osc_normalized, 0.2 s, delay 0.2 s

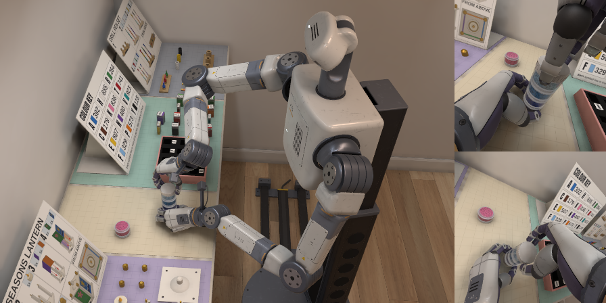R 489 -126 930, 0 0 -100, 75 -66 0, 51, tips 13 14 124, 23 79 125, 5 79 125, -10 43 56, -22 41 51. L 489 -123 824, 15 -78 -60, -98 -19 0, 43, tips 15 -16 124, 23 -75 125, 6 -75 125, -10 -43 56, -22 -42 51. Base. Camera 574 1041 2192, -17 -71 -69, -98 20 3

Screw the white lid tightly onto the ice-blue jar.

[0.002, 0.003, 0.003, -0.001, 0.002, 0.621, -0.29, 0.000, 0.000, 0.000, 0.000, -0.009, 0.000, 0.000, 0.000, 0.000, 0.000, -0.005, 0.012, -0.001, -0.001, 0.007, 0.000, 0.000, 0.000, 0.000, 0.000, 0.000, 0.41, 0.000, 0.000, 0.000, 0.000, 0.000, 0.000, 0.000, 0.000, 0.000, 0.000, 0.000, 0.000, 0.000, 0.000, 0.000, 0.000, 0.000, 0.000]
